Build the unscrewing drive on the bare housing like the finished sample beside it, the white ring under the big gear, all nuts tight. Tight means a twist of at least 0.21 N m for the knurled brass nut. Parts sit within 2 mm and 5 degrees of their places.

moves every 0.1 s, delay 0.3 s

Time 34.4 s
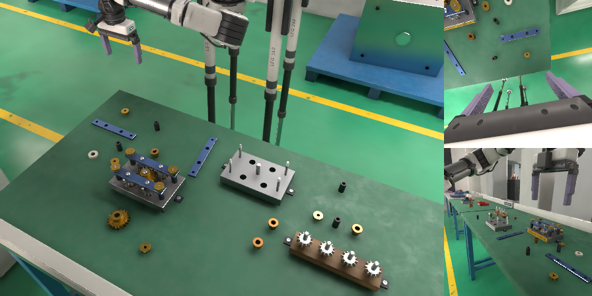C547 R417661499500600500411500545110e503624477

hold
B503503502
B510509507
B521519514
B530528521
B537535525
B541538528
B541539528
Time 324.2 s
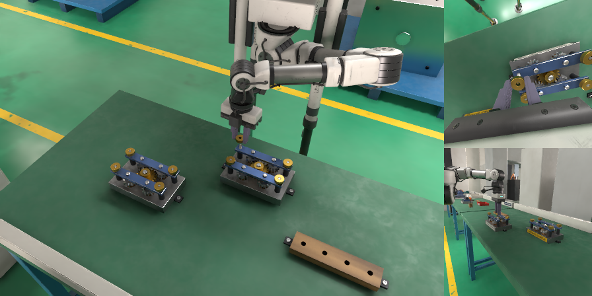C547 R510696439500600500586500449027e601634444

hold
R499501500
R499503500
R500505501
R500506501
R500506500
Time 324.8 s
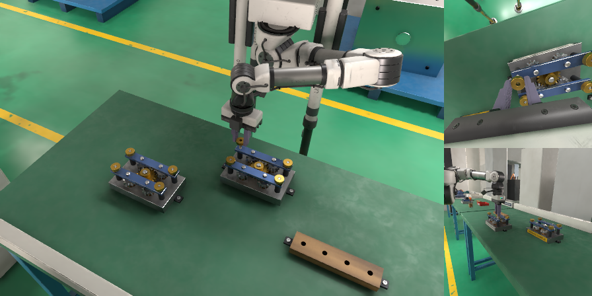C547 R510698438500600500586500449027e601635444

R500506500
R500506500
R500505500
hold
hold
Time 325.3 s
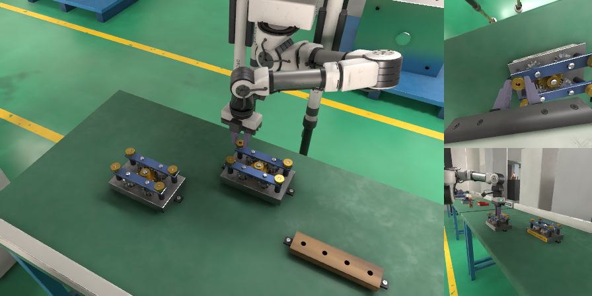C547 R510701439500600500586500449027e601636443

R499501500500522501500
R499501500500544501500
R499501500500556501500
R499501500500557500500
R499501500500558500500e500524493
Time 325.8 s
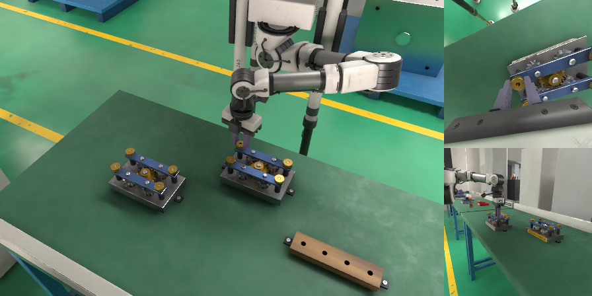C547 R511702439500600500575500434027e601637443

R499501500500558501500
R499501500500558501500
R499501500500558500500
R499501500501558500500
R499501500501557500500
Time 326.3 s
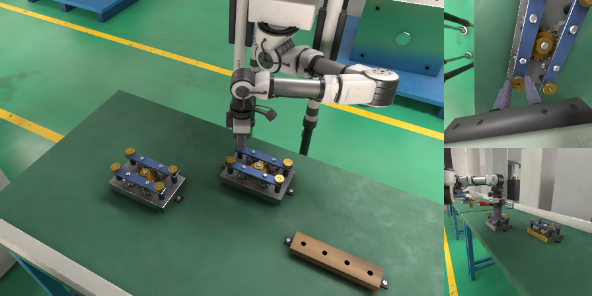C547 R511702439500600499486499401027e601648440

R499501500500557500500
R499501500500558500500e499503499
R499501500500558500500e500499500
R499501500500558500500
R499500500500557500500e498501499
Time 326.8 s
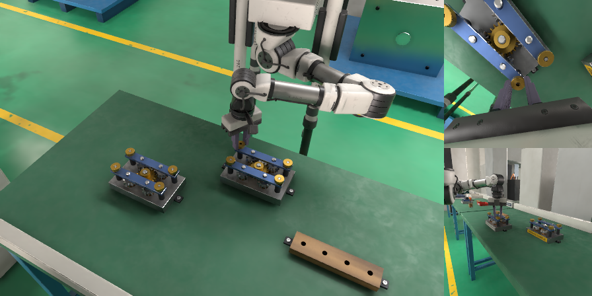C547 R511702438500600499409500458027e601656438

R499500500500557500500e501494501
R499500500500557500500
R499500500500558500500
R499500500500558500500
R499500500500554500510
